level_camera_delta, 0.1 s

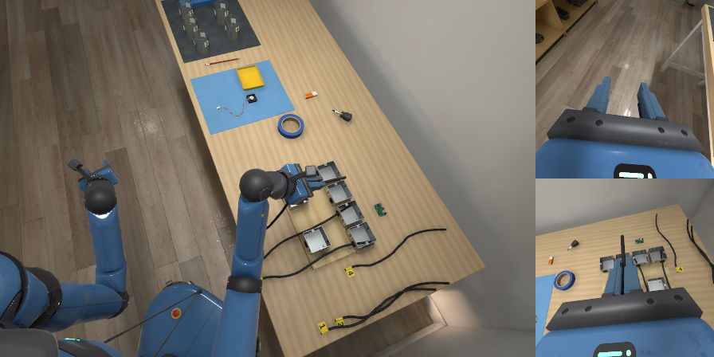R 183 720 317, 77 56 29, 35 -1 -94, 7. L -507 886 421, -46 57 68, 83 0 56, 48. Base. Camera 1048, 6 91 41, 100 -6 0

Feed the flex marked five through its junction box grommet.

R452500532497498499493 L500500500 B500500500
